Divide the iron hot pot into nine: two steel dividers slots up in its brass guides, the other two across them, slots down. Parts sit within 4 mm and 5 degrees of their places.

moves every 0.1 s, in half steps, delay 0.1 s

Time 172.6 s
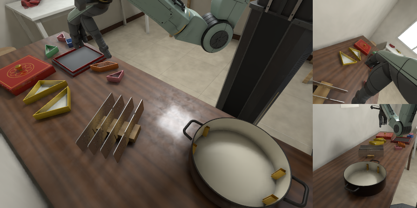C548 R442573379497600499413498549115t519487648i527625649m505626650r484626645e543564382

hold
B497500500
B488500500
B477500500
B466500500
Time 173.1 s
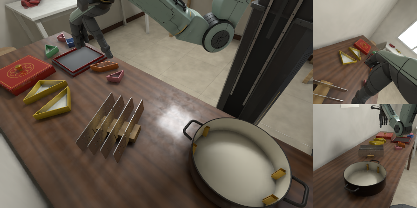C548 R446574381498600499413498549115t519487648i527625649m505626650r484626645e547564385

B457500500
B451500500
B446500500
B444500500
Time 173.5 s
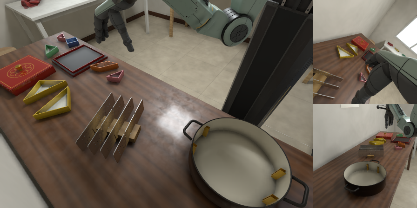C548 R466573391497600499413498549115t519487648i527625649m505626650r484626645e566564394

B444500501
B447500501
B453500500
B460500500
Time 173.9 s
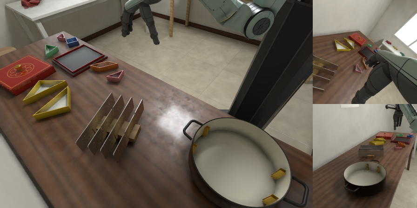C548 R487573402497600499413498549115t519487648i527625649m505626650r484626645e587564405

B469500500
B479500500
B491500500
hold
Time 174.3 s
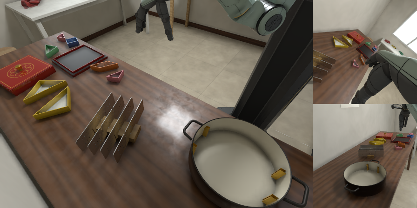C548 R496573407497600499413498549115t519487648i527625649m505626650r484626645e596564409

hold
hold
hold
hold
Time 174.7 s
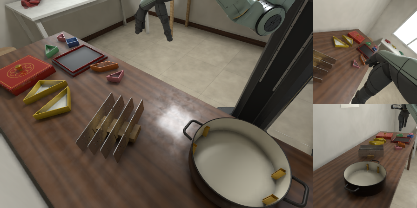C548 R495573406497600499413498549115t519487648i527625649m505626650r484626645e596564409

R502502501
R498514499e500512500
R498528499e500528500
R500540500e502538501
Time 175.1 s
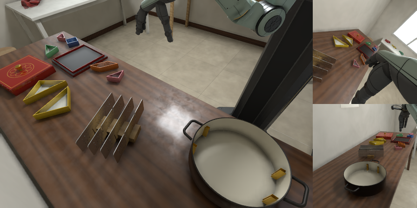C548 R495577406497600499413498549115t519487648i527625649m505626650r484626645e596567409

R500550500e506542501
R500546500e504542500
R500540500e502540501
R500538500e500540500
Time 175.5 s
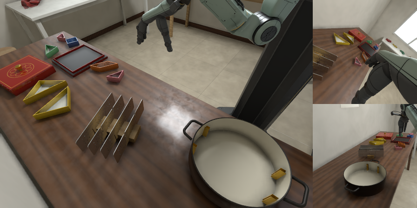C548 R495585406497600499413498549115t519487648i527625649m505626650r484626645e597574410

R500540500e500540500
R500538500e500540500
R500538500e500540500
R500532500e496540500
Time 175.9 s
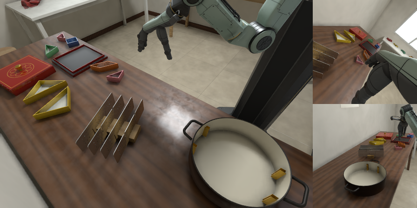C548 R495596406497600499413498549115t519487648i527625649m505626650r484626645e597585410

R500520500e494534499
hold
R500500500
hold
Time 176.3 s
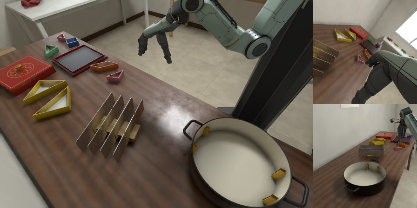C548 R495598406497600499413498549115t519487648i527625649m505626650r484626645e595589409

hold
hold
R486502482495498504500t500502501i500497501m500497500r500497500
R470502465487498509500t500506501i500494501m500494500r500494500
R464502459485498509500t500509501i500491501m500491500r500491500
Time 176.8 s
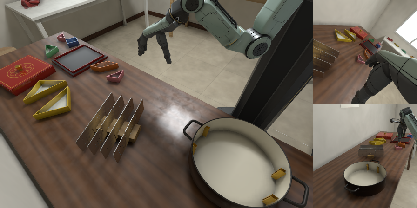C548 R493598404495600496412497548115t519489648i527623650m505624650r484624645e595588409

R463502458485498512500t500510500i500491500m500490500r500490500
R466502457485498512500t500510500i500491499m500489500r500490500
R467504458484496511500t500510500i500490500m500489500r500490500
R464504459484496511500t500510500i500490500m500490500r500490500
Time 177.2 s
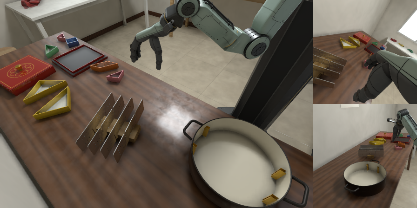C548 R484599394488598485412496547089t520502649i527610650m505611650r484611645e593588408

R464502459485498512500t500511500i500490500m500490500r500489500
R464502459486498510500t500511500i500490500m500490500r500489500
R464502459486498510500t500510500i500490500m500489500r500489500
R464502459485498512500t500510500i500489500m500489500r500490500
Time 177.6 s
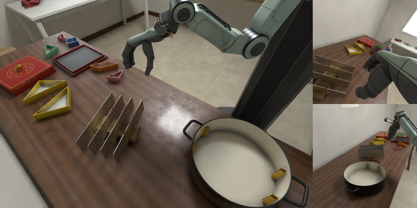C548 R477599385482595475411495546066t520514649i527598650m505599650r484599645e591587407

R464504459485496512500t500509500i500489500m500489500r500490500
R466504460484496511500t500509500i500489500m500489500r500489500
R464502459484498511500t500509500i500489500m500489500r500489500
R464502459485498512500t500510500i500489500m500489500r500489500
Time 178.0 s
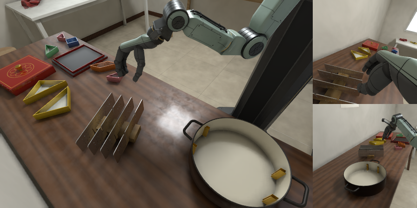C548 R468600374474589463411493544037t520527649i527582650m505583650r484583646e588586405

R466504457485498512500t500510500i500494500m500495500r500495500
R464504459485498512500t500502500r500495500
R464504459485498512500t500507498i500493498m500496499
R464506459486498510500t500501500i500498500m500498500r500499500
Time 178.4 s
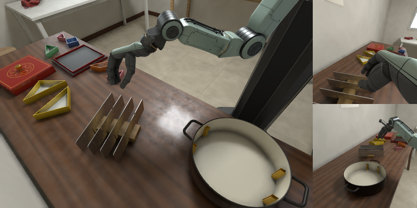C548 R459600364468582453411490543020t520535649i527574650m505576650r484575646e585584404

R466510460486498510500t500501500m500499500r500499500
R467514463486498510500t501509498i500495499m500498499
R470520465486498510500t500501500i500501500m500499500
R478522472489498507500t500501500i500500499
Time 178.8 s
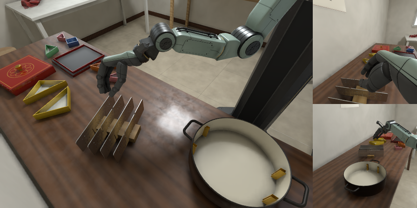C548 R451602355463574444411488543009t520542647i527569649m505572649r484573646e581583402

R481522481492498505500t499497502i500504501m500501501
R489518488495500504500t499499501
R494512494498500503500
R499506497
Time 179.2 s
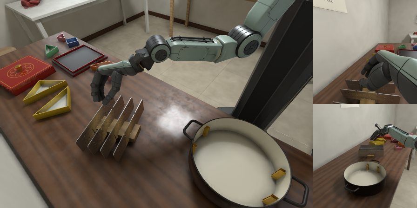C548 R448606351461570440411487543014t519540649i527573650m505573650r484573646e580582401

R500502500
hold
hold
R500524500
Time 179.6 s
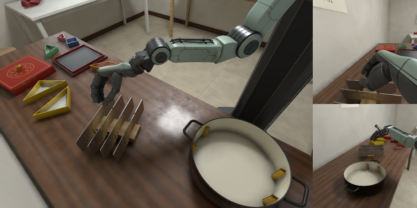C548 R448607350461569440411486543014t519540649i527573650m505573650r484573646e580582401

R500548500
R500564500
R498568499
R500564500
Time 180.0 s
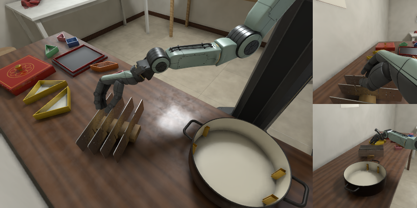C548 R447620350461569440410486542014t519540649i527573650m505573650r484573646e580582401

R500556500
R499550502
R500540500
R502522501
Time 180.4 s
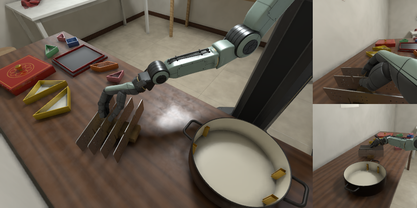C548 R447631350461569440411486542014t519540649i527573650m505573650r484573646e578581400

hold
hold
hold
Rt500503500i500497500m500498500r500498500
Rt500506500i500494500m500494500r500495500
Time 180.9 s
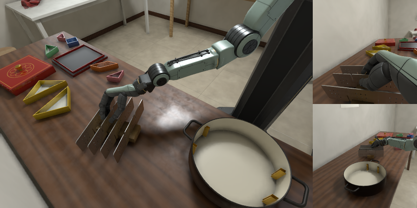C548 R448632350461569440411486543013t519540649i527572650m505572650r484572646e578581400

Rt500506500i500494500r500495500
Rt500506500i500493500m500494500r500494500
Rt500505500i500494500m500494500r500494500
Rt500502499i500497499m500499499r500493500
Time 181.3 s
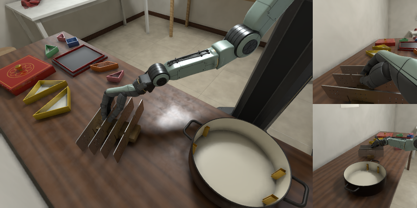C548 R447632350461569440411486543000t519546649i527565651m505565651r484566646e578581400

Rt501508496i500496497m500498498r500497499
Rt502516494i500493497m500497498r500496498
Rt502519493i499492497m500496498r501495498
R500500500498502499500t502517494r501495498
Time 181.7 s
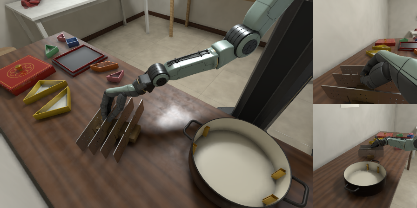C548 R447632350461570440410486542000t519548648i527564650m505565650r483565646e578581400

R500496500i499490496m501495498
R501482498
R501462498
R500440500
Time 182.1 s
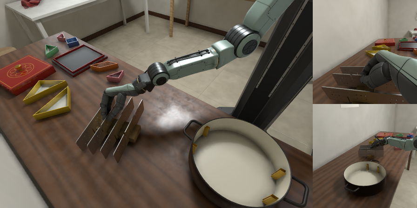C548 R447629350461569440411487543000t519548648i527564650m506565650r484565646e579581400

R502426501
R502420501
R502422501
R500434500t502517494m500498499r500499500
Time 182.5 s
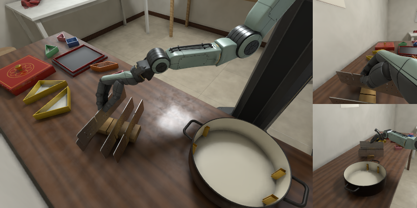C548 R448612350461569440411487543000t519548648i527564650m506563649r484562645e580582401

R500452500
R500474500
hold
hold
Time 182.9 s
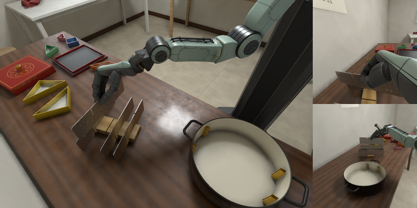C548 R447606350461569440411487543000t519548648i527564650m506564649r484562646e580582401

Rt503517494r500497499
Ri500493498
hold
Rt503516494i500492497r501499499
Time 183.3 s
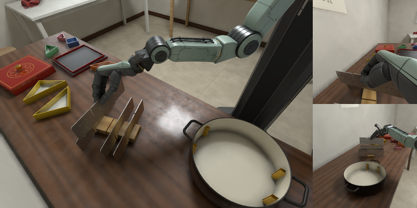C548 R447606350461569440411487543000t520549648i527566651m506564649r484561645e580582401

hold
hold
hold
hold
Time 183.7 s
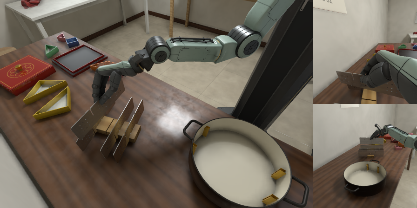C548 R447606350461569440411487543000t520549648i527566650m506564649r484562645e580582401

hold
R533496485500486500500
R566496470499474502500
R584496463499470502500
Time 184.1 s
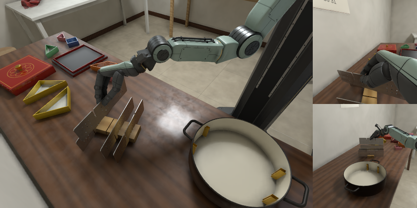C548 R454606347466569436407487535000t520549648i527566650m506564649r484562645e584584402

R588496461499468502500
R590498458499466502500
R590498455497464501500
R591496456498462499500
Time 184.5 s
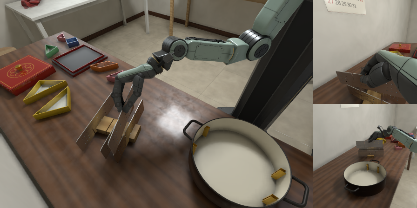C548 R472606339480569430402486514000t520549648i527566650m506564649r484562645e593587404

R593496457498464499500i500493498
R593496457497464501500t502515494
R591496456497464501500
R593496454498462499500
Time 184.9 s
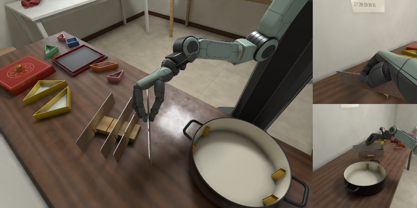C548 R493605329499568427402485488000t520549648i528567651m506564649r484562645e601590407

R593496454498462499500
R590498455497464501500
R591496453497464501500
R593496454498464499500
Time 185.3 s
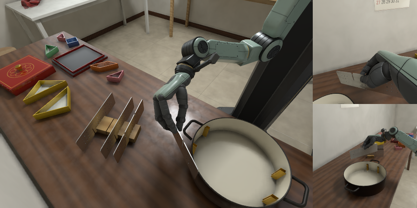C548 R517605318520568429410484459000t521550648i528567651m506564650r484562645e608591408

R593496454500464500500
R593500454499464502500
R590502455497464501500
R586506457498466499500
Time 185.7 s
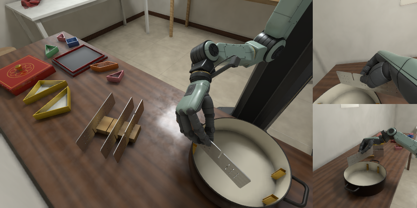C548 R538605308537568437424483437000t521550648i528567651m506564650r484562645e610592407

R577510461498470499500
R561516470498476499500
R544520478500482500500
R526516488500490500500
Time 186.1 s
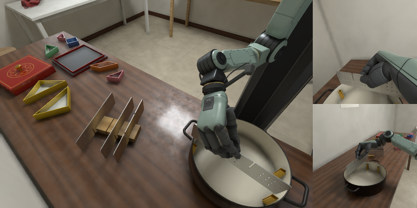C548 R552609301548568444437483424000t521550648i528567651m506564650r484562645e611592406

R513510494499494497500
R504504498
R500500500500500500500
hold
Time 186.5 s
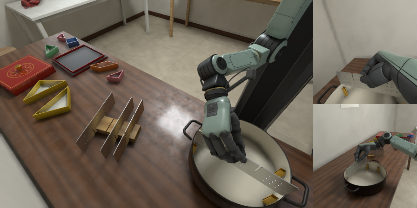C548 R554610300550567445438483423000t521550648i528567651m506564650r484562645e611591405

hold
R499506502
R499516502498500499500
R501520503
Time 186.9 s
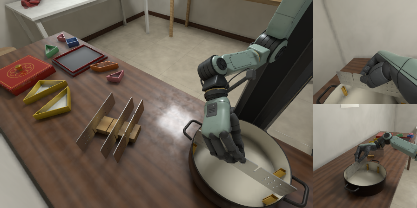C548 R554612301550567445438483423000t521550648i528567651m506564650r484562645e611592406

R501522503
R499524502
R499524502
R500522500
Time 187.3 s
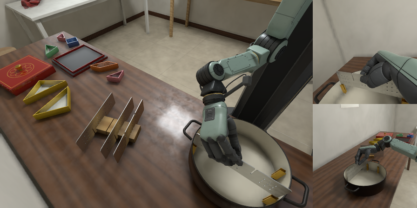C548 R553618301550567445438483423000t521550648i528567651m506564650r484562645e611592406

R500518500
R500512500
R500506500
hold
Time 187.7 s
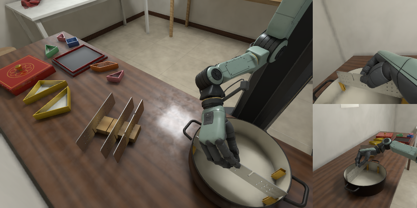C548 R553621301550567445438483423000t521550648i528567651m506564650r484562645e611592406

hold
hold
R502524504497500501500
R504548505494500501500
R504548505495502504500
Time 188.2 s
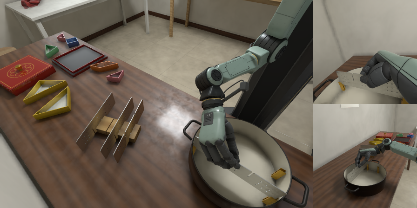C548 R554625301550566444438482423000t521550648i528567651m506564650r484562645e612592406

R501534503499502506500
R502522501503500507500
R500512500506500506500
R500506500507500507500
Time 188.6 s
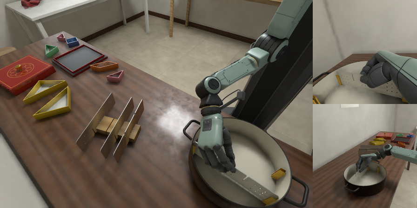C548 R554632301547568444439479424000t521550648i528567651m506564650r484562645e613592407

R502506501506500509500
hold
hold
R500502500
